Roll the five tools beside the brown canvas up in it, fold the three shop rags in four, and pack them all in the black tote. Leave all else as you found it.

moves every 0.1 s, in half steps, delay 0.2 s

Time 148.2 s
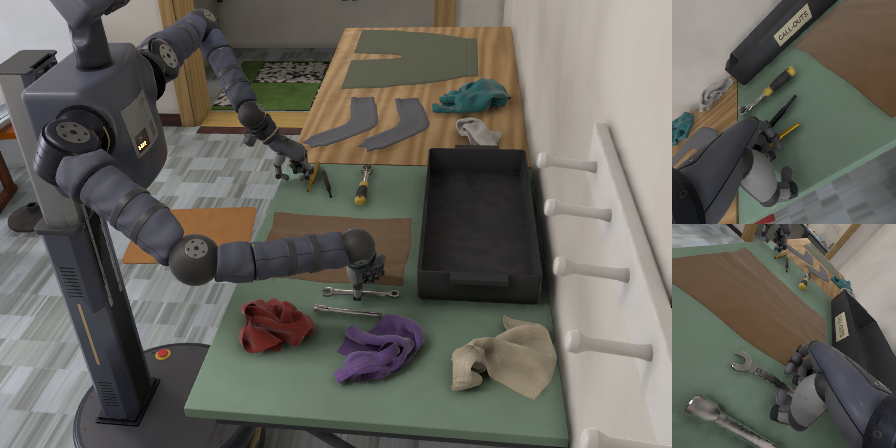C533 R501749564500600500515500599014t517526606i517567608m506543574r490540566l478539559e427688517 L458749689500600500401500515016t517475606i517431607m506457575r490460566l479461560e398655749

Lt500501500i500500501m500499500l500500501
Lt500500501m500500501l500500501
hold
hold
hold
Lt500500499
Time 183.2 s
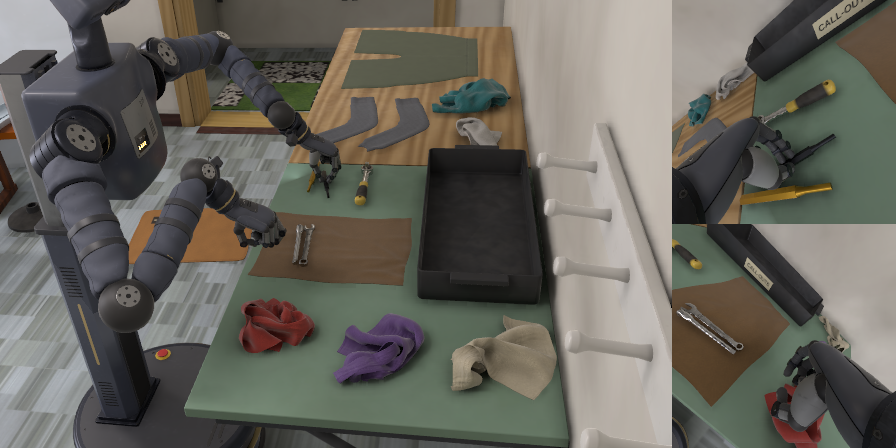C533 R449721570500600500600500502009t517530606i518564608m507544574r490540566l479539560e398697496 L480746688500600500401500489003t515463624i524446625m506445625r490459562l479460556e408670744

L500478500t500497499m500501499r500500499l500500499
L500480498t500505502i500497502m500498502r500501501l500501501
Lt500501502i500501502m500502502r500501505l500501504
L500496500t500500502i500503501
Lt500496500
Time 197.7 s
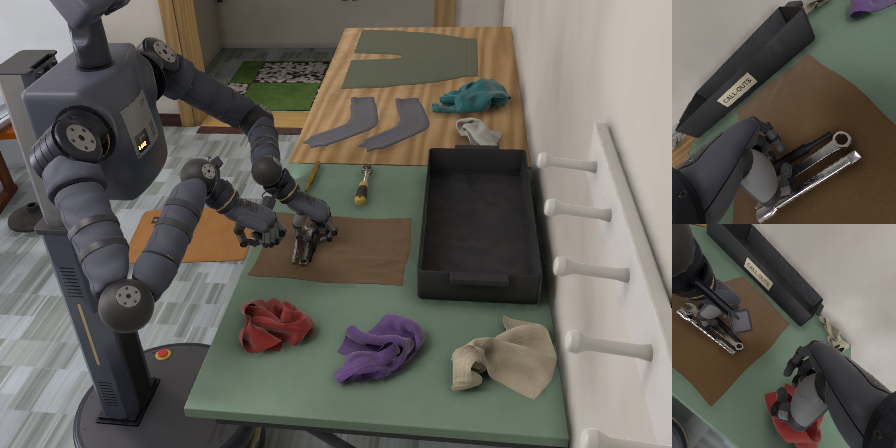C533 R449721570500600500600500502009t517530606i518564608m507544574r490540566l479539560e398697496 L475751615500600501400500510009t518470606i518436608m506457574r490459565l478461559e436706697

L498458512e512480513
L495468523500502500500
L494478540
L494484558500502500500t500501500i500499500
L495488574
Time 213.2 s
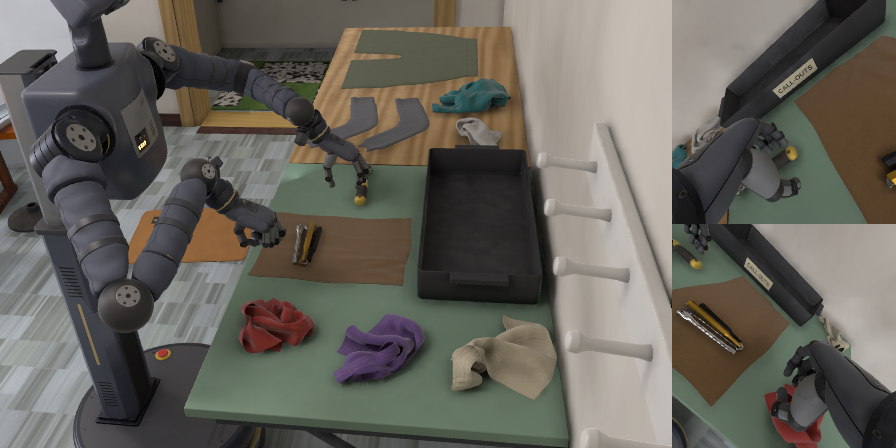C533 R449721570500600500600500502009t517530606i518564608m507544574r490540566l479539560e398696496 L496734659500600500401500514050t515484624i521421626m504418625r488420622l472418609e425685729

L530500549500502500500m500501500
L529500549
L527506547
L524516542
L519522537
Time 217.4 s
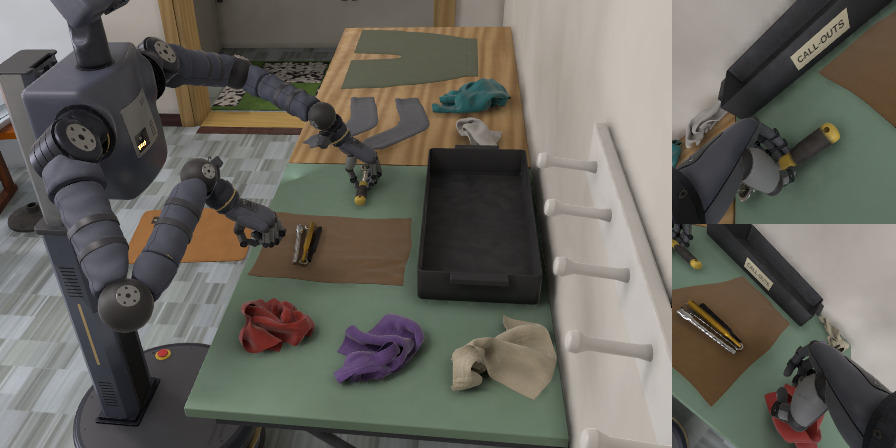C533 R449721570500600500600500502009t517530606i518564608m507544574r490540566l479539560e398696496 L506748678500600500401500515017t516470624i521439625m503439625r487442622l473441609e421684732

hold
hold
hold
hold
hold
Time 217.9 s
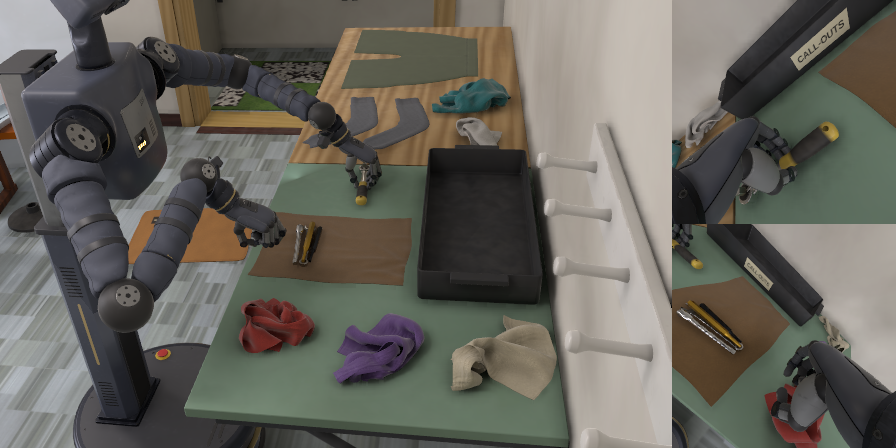C533 R449721570500600500600500502009t517530606i518564608m507544574r490540566l479539560e398696496 L506747678500600500401500515017t516471624i521439625m504439625r487444622l473442609e421684732

hold
L500492500
L500486500t500472489
L500476500
L500472500
L500470498
L500472498
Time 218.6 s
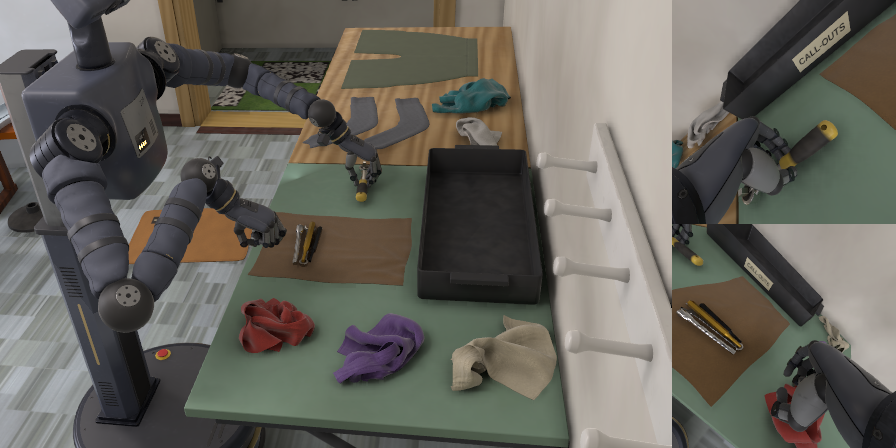C533 R449721570500600500600500502009t517530606i518564608m507544574r490540566l479539560e398696496 L506745678500600500401500515017t516471624i521439625m504439625r488445621l473442609e421683733

L500478500502498500500
L500484500
L500490500m500510496r500501500
hold
hold
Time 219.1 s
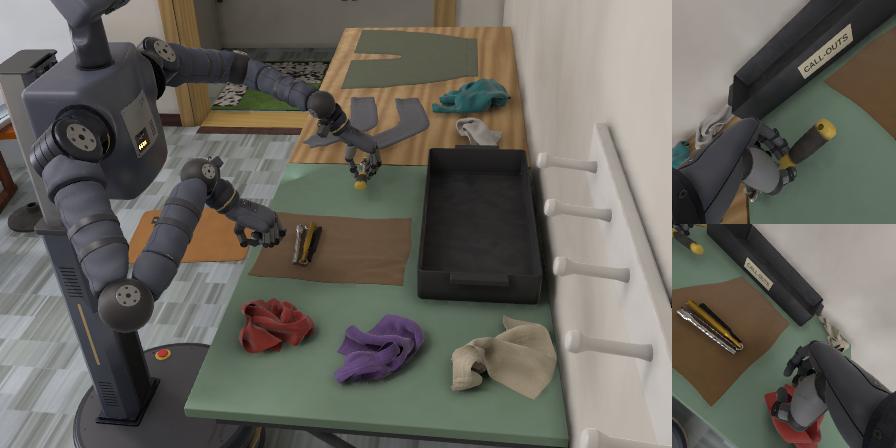C533 R449721570500600500600500502009t517530606i518564608m507544574r490540566l479539560e398696496 L506739678500600500401499514017t516471624i521439625m504439625r488446621l473442609e421681734

L495488487502502498500m501510495r500500499
L492478472
L487472454505502497500
L485474446507504497500
L482484441
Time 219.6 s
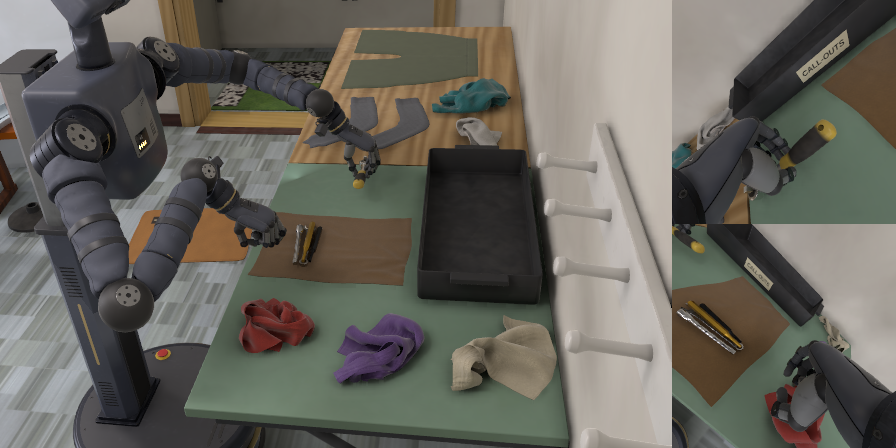C533 R449721570500600500600500502009t517530606i518564608m507544574r490540566l479539560e398696496 L505736674500600501401500515017t515470624i521439625m504439626r488445620l473442609e423681732

L480494441502502500500e523514478
L478498438502502500500t501472489m501511495r500500501
L478498438
L479500436502502500500
L479500436
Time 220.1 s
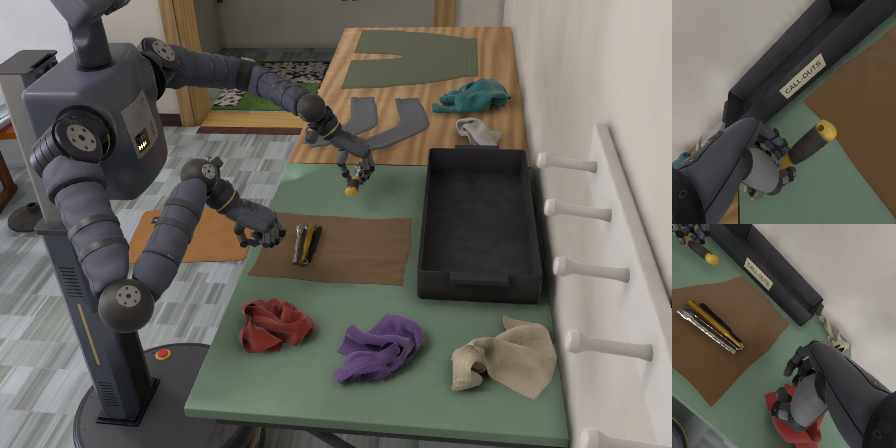C533 R449721570500600500600500502009t517530606i518564608m507544574r490540566l479539560e398697496 L501733660501600504402501518017t515470624i521439625m504439626r488445621l473442609e428685727

L477498434502502498500
L477498434502502498500
L477500434
L475500435502502500500
L477500436e524516456
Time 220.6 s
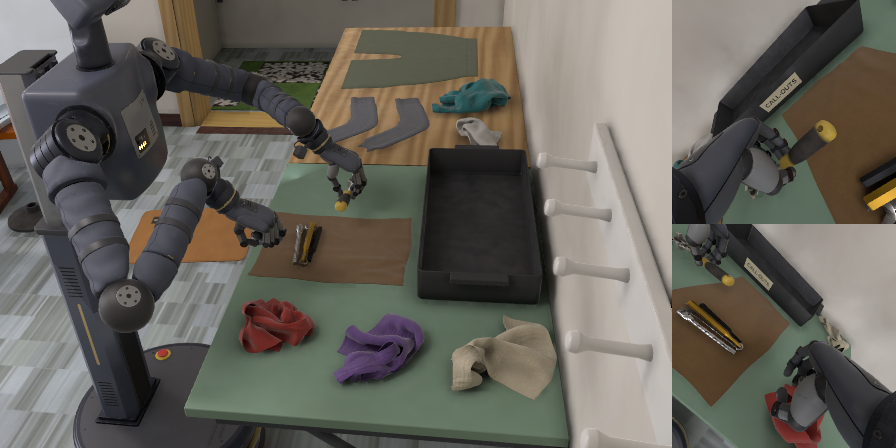C533 R449721570500600500600500502009t517530606i518564608m507544574r490540566l479539560e398697496 L495734642502600505402501519017t514470624i521439625m504438626r488445621l473442609e434692717

L478500438502502500500e522514454
L478502440502502500500e518516453
L479502443e516516452
L481502445502502498500e516514454
L483502447t503472489m500512494
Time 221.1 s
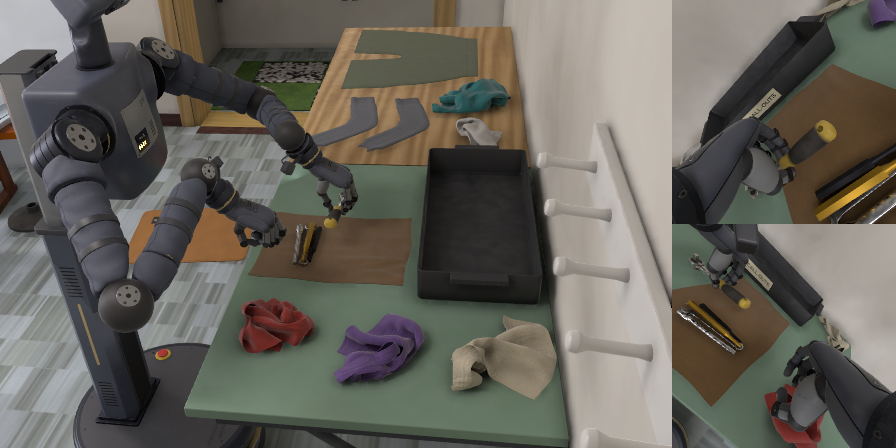C533 R449721570500600500600500502009t517530606i518564608m507544574r490540566l479539560e398696496 L488734623501600506402500521017t514470624i521439625m504438626r488445621l473442609e440698702

L483514454500502500500
L487524463
L489528473
L494524482r500502499
L496514489
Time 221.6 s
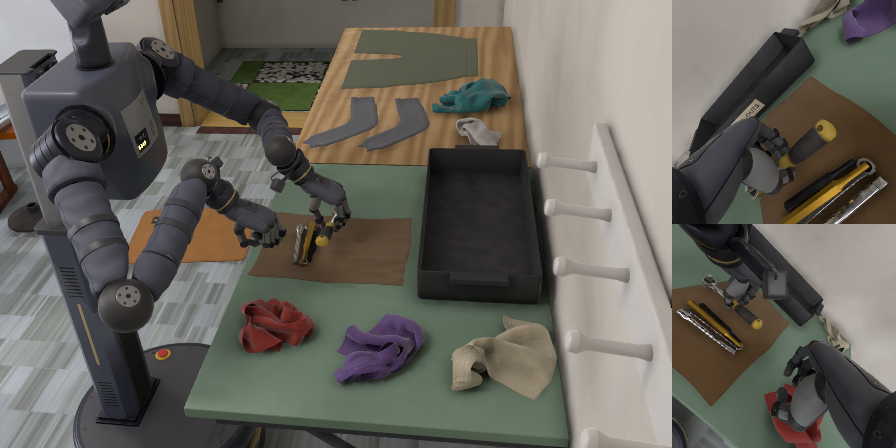C533 R449721570500600500600500502009t517530606i518564608m507544574r490540566l479539560e398696496 L484738612502600507402500522017t515470624i521439625m504439626r488445621l473442609e442701693

hold
hold
hold
L498504502
L500512502500500500500
L500516502498500502500
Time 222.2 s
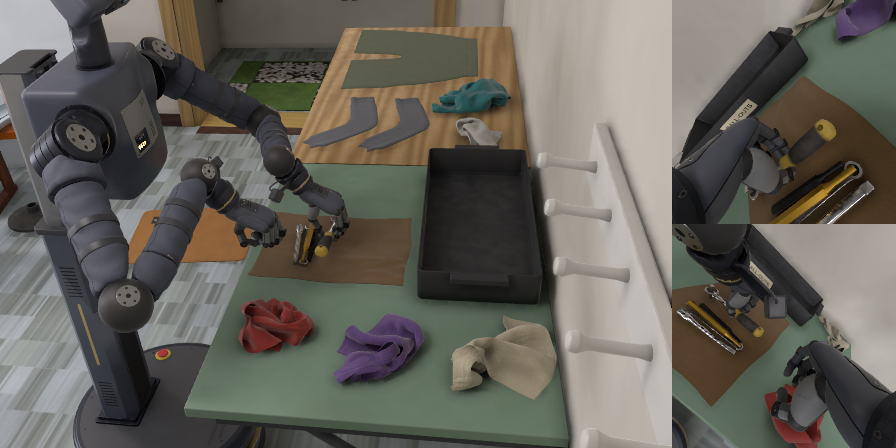C533 R449721570500600500600500502009t517530606i518564608m507544574r490540566l479539560e398696496 L484741609502600507402501522017t515470624i521439625m504439626r487446621l473442609e441703691

L500514500
L500514500498498502500
L500514502498498502500
L500508502498500500500
L500504502
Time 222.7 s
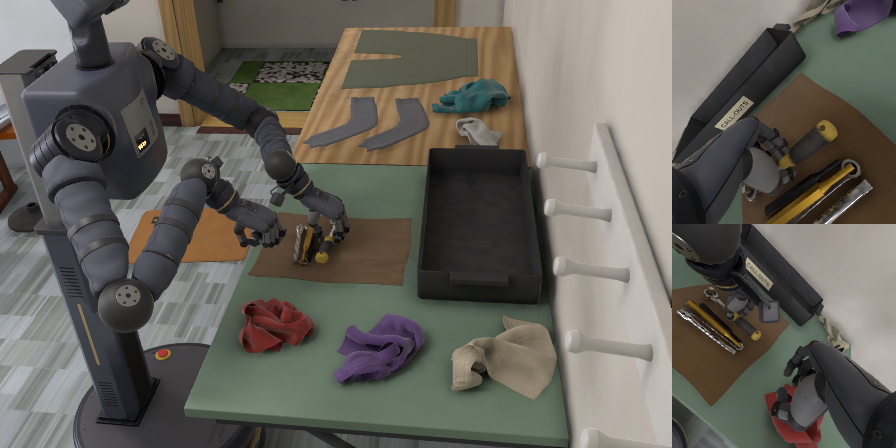C533 R449721570500600500600500502009t517530606i518564608m507544574r490540566l479539560e398696496 L483746609501600505402500522017t515471624i521439625m504439625r487445621l473442609e439705691

hold
hold
Lt500478493i500512496m501509496
Lt500492498i500504499m500503499r500501500
Lt500501500i500499500m500499500r500499500l500499500
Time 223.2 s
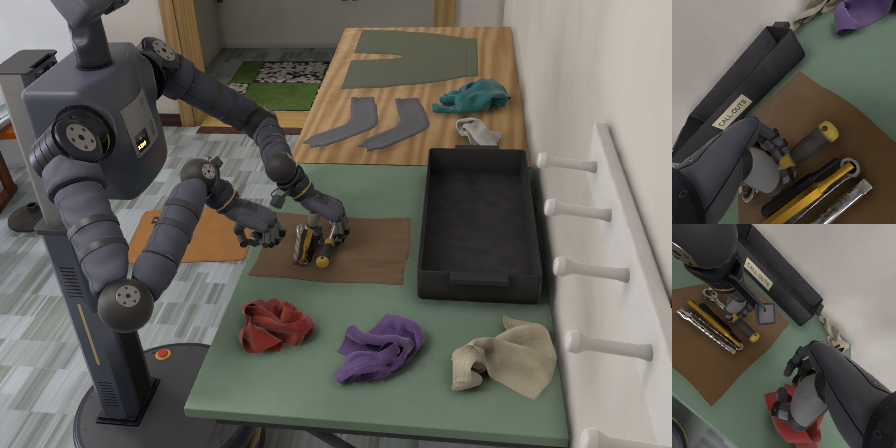C533 R449721570500600500600500502009t517530606i518564608m507544574r490540566l479539560e398696496 L484747609501600504402500522017t516471624i521439625m504439625r487445621l473442609e439705692

Lt500502500i499498500m500498500r500497500l500497500
Lt500502500i500497500m500497500r500496500l500496500
Lt500503500i500496500m500496500r500495500l500495500
Lt499506500i500493500m500491500r500490500l500491500
Lt499504500i500494500m500493500r500489501l500490500
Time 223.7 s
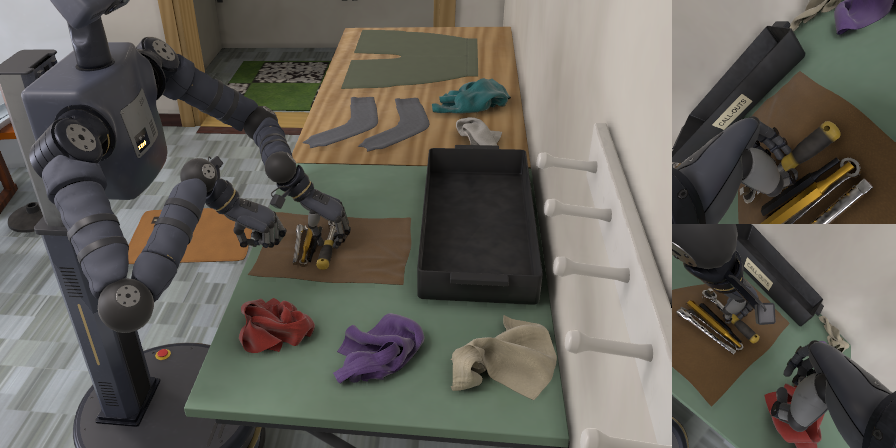C533 R449721570500600500600500502009t517530606i518564608m507544574r490540566l479539560e398696496 L483746610501600504402500522024t516475624i521435625m504436625r487441620l473438609e439705692

Lr500490501l500491500
hold
Lt500499500
hold
hold
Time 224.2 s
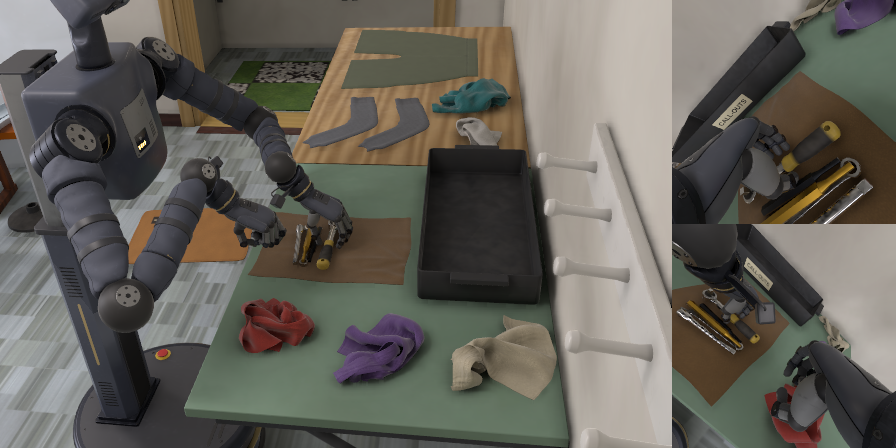C533 R449721570500600500600500502009t517530606i518564608m507544574r490540566l479539560e398696496 L484746610501600504402500522034t515478624i521429625m504429626r487429621l473426609e439705692

hold
hold
hold
hold
hold
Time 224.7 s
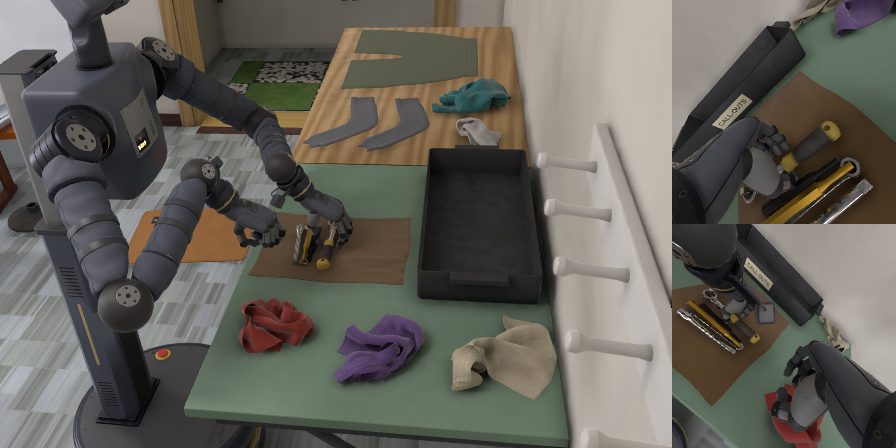C533 R449721570500600500600500502009t517530606i518564608m507544574r490540566l479539560e398696496 L483746610501600504402500522034t515477624i521429625m504429626r487429621l473426609e439705692

L500476500498498502500
L502452500496498501500t500501500i500499500m500499500r500499500l500499500e515482505
L501442504494498501500
L498446508494496501500t500503500i500497500m500498500r500497500l500498500
L490456516t500502500i500498500
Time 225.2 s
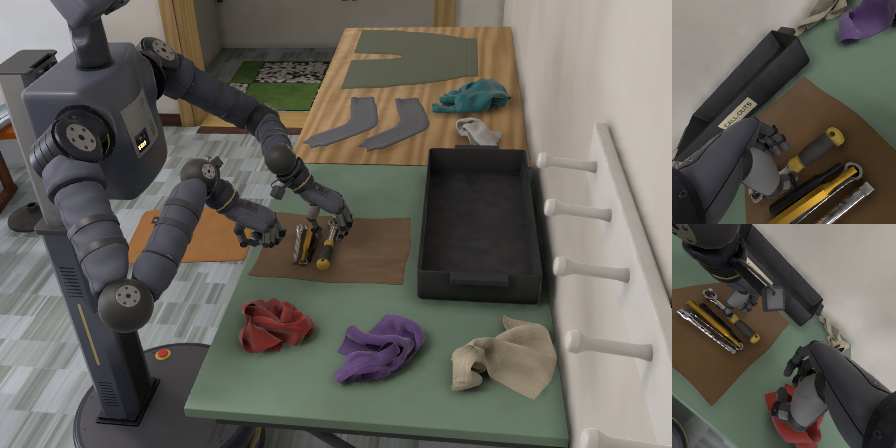C533 R449721570500600500600500502009t517530606i518564608m507544574r490540566l479539560e398696496 L484740610501600502402500521034t515478624i521429625m504428626r487428621l473426609e440703692

L482466527500498502500t500503500i500497500m500497500r500497500l500497500
L473472541
L463476551500496500500t500504500i500497500m500497500r500497500l500497500
L451480565t500503500
L444484574500496500500t500503500i500497500m500497500r500497500l500497500
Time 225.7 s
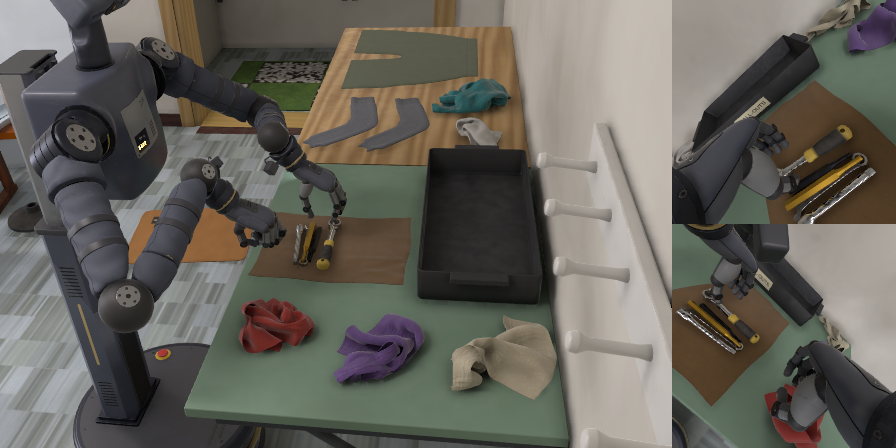C533 R449721570500600500600500503009t517530606i518564608m507544574r490540566l479539560e398697496 L478729618500600499402500518042t515482624i521424625m504424626r487424621l472422609e439700701

L441488577e459476579
L443492576502498502500t500502500i500498500m500498500r500498500l500498500
L451496565502498502500
L461500549
L478500526
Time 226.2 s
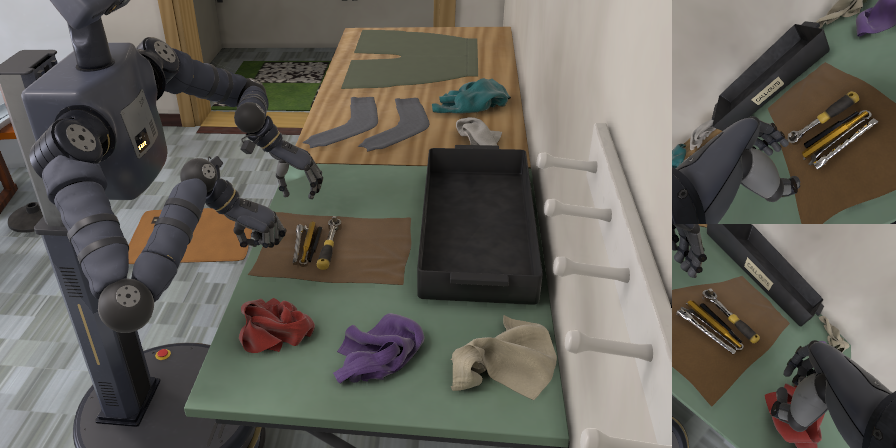C533 R449721570500600500600500503009t517530606i518564608m507544574r490540566l479539560e398697496 L464726637500600500401500515049t515485624i521421625m504421626r487421621l472419609e430695718

L494500509
hold
hold
hold
Rt500498504i499504505m499500504r500500501
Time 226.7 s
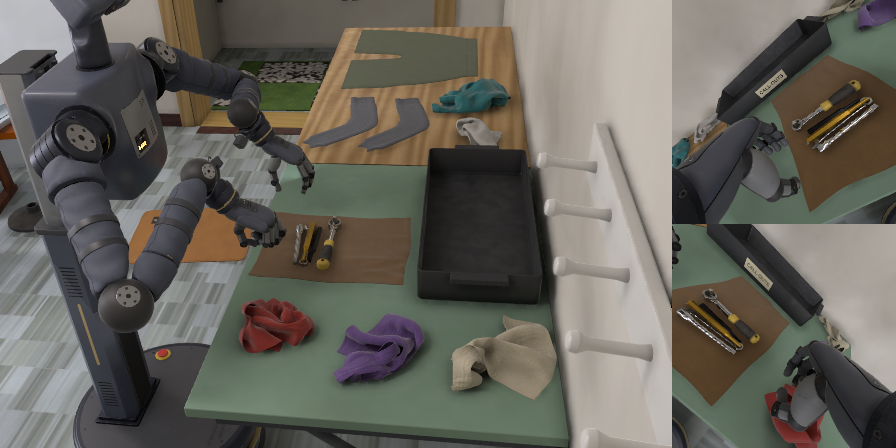C533 R449721570500600500600500502009t517530606i518564608m507544574r490540566l479539560e398697496 L460726642500600500401500515049t515485624i521421625m504421626r487420621l472419609e425692725

Rt500487514i497517515m499501520r499499514l500499504
Rt501474518i499531517m497522542r498511539l501500525
Rt499465512i502533509m497555545r497540552l497523546
Rt499472503i505522501m497552528r498564538l493554540
Rt497484498i505510498m501534507r499548515l492563514
Rm501517499r500528500l496536498
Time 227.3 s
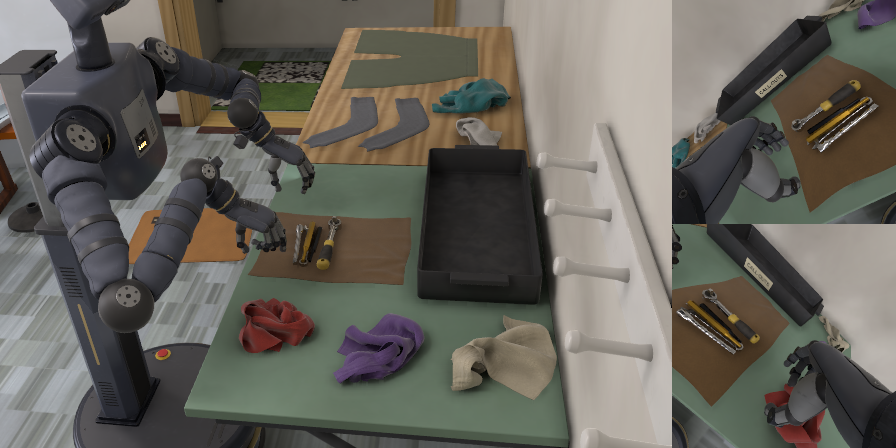C533 R449721570500600500600500502077t517498625i517600625m503580624r488564617l477549600e398697496 L460726642500600500401500515049t515485624i521421625m504421626r487420621l472419609e425692725

Rr500511498l500515494
Rl500506497
hold
hold
hold
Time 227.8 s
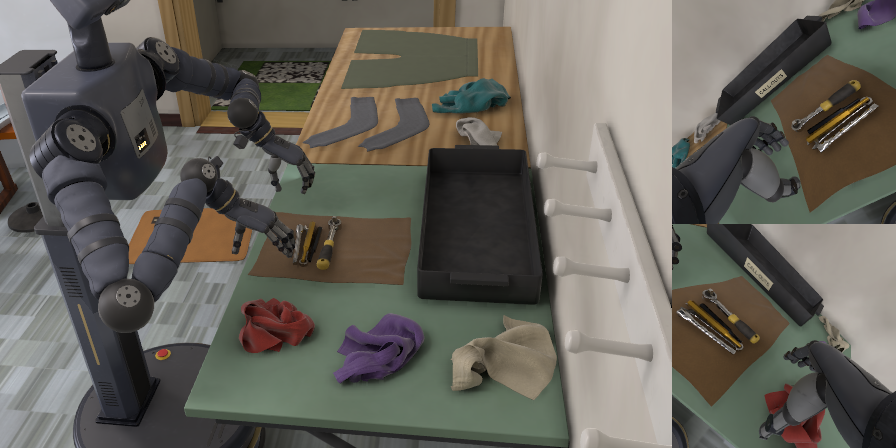C533 R449721570500600500600500503096t515488623i521603625m504606625r487606622l472603603e398697496 L460726642500600500401500515049t515485624i521421625m504421626r487420621l472419609e425692725

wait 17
R498502508t500507501i500499500m500497500r500498500l501498501 L496502501
R496504518t500515501i500491500m500488500r500489500l501492504 L494504501500502500500t500498500i500501500m500501500r500501500l500501500
R495506525t500515501i500491500m500487500r500488500 L491506502500504500500t500499500
R496508530t500513500i500492499m500487500r500489500l500494503 L491508502500506500500t500499500r500502500l500502500
R495512532t500513500i500492499m500487500r500489500l500494503 L491510502500506500500t501494500i500503500m500502500l500501500
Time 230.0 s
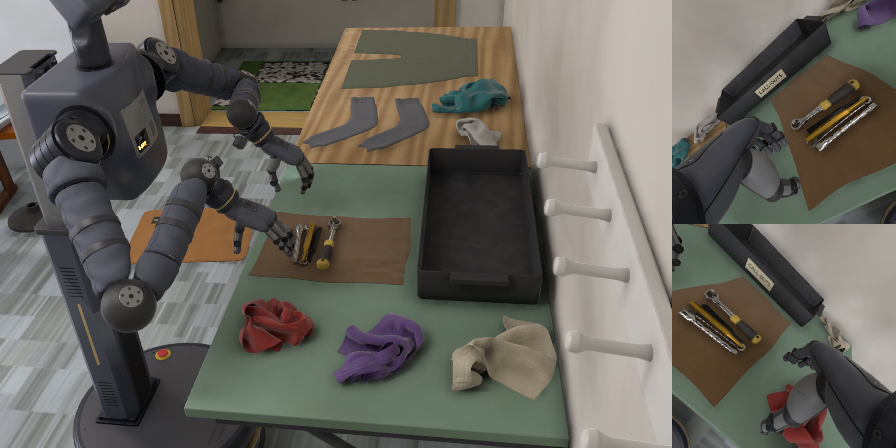C533 R449721572500600500600500503089t515495624i521598626m504601625r487602622l472601604e399698498 L460726642500600500401500516049t515485624i521421625m504421626r487421621l472419609e424692725

R494512529t500514500i500490500m500488500r500488500l500493503 L491510502500504498500t501500500i500501500m500501500r500502500l500502500
R494512527t500514500i500489500m500488500r500489500l500491502 L492510500500504498500t500495499i500503499m500503499l500501500
R495514525i500488500m500488500r500488500l500489501 L490512500500506500500t499500500i500501500m500501500r500502500l500502500
R497516524t500502500i500489500m500495500r500489500l500488500 L492512500500506500500t500495500i500503500m500502500l500501500
R497516524t500501500i500495500m500495500r500495500l500489500 L494512501500506500500t500500501i500501500l500502500
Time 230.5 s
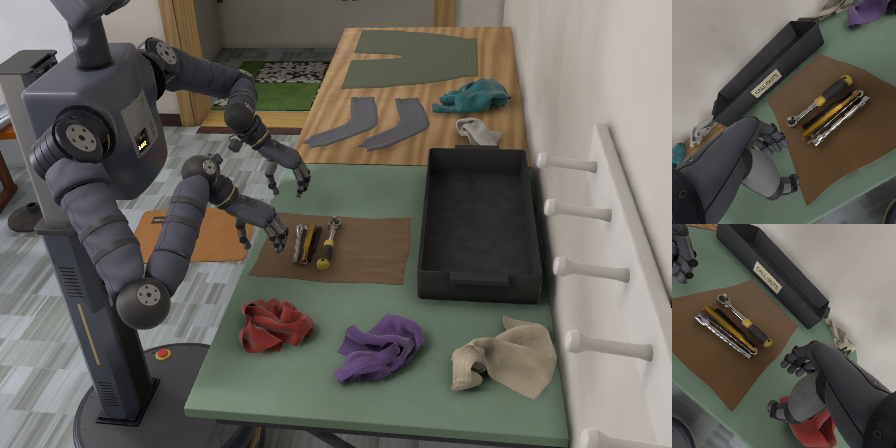C533 R448724580500600500600500503049t515517624i521582626m504580625r487583622l472589609e403703505 L457729642500600500402500520043t515482624i521424625m504423625r487423621l472421609e422692727

R495516523t500499500i500499500m500499500r500497500l500494500 L493514503t500495500i500503500m500502500r500501500
R495516522t500506499i500498499m500498500l500497500 L494514501500504500500t500501500i500500501m500501500r500502500
R496516518t500501500i500498500 L494514501500506500500i500500501
R497518516t500506499i500495500m500498500 L496514501500506500500t500501500i500501500m500501500r500502500l500502500
R497518516t500501500i500499500m500499500 L496514501500506500500
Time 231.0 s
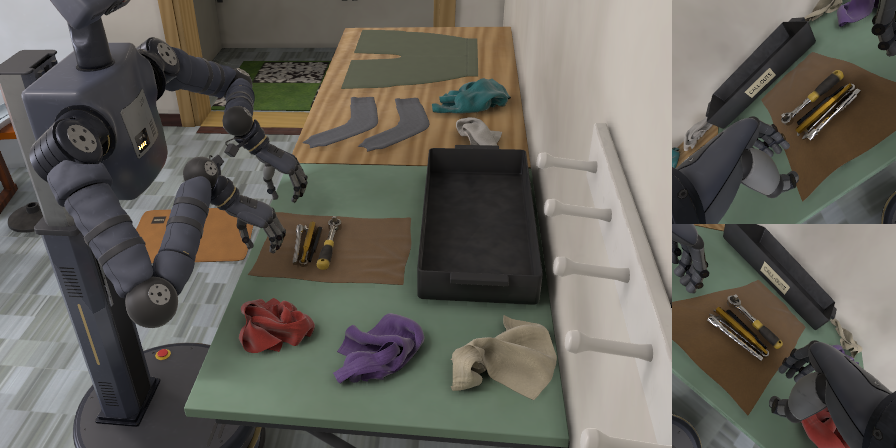C533 R447729586500600500600500503036t515522624i521572625m504573625r487572622l472574609e405707511 L455733642500600500403500525036t515477624i521427626m504426625r487425622l472423609e419692729

R497518514t500498500i500501500 L496514501i500502499r500501500
R498520512 L496516501500504500500t500499500m500502500r500501500
R498520508 L498516500500506500500m501500500l500501500
R499520506e498502500 L498516500t500495499i500503500m500501500
R499520506 L498516500500502500500t500499500i500500501
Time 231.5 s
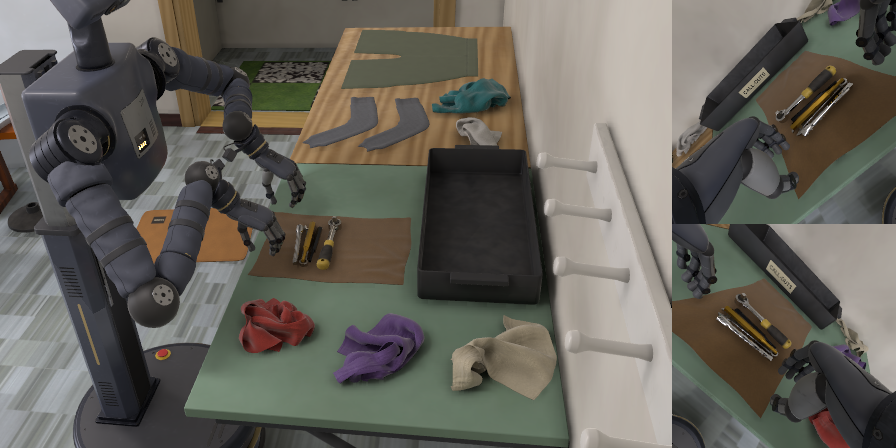C533 R446734590500600500600500503033t515523624i521571625m504571625r487572622l472574609e404710514 L454737643500600500404500530036t515479624i521429625m504427625r487427621l472425609e417692730

R499522504 L498518500i500499500
R497524504 L498518500i500499500
R497526504 L498518500t500501500
R499526504 L500520500
R500524502 L500520500
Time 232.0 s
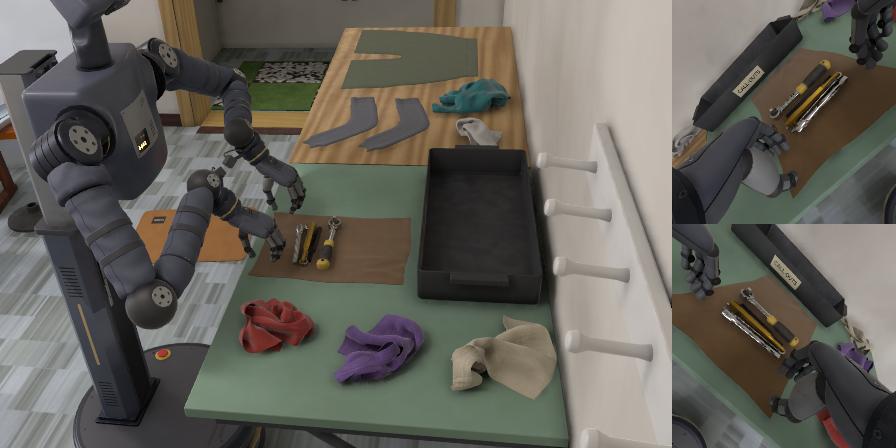C533 R446740591500600500600500503034t515522624i521571625m504571625r487572622l472574609e402711514 L454741643500600500405500532034t515477624i521429625m504428625r487428621l472426609e416692731

R500522502 L500518500
R500520500 L500514500
R500514500 L500510500
R500508500
L500502500
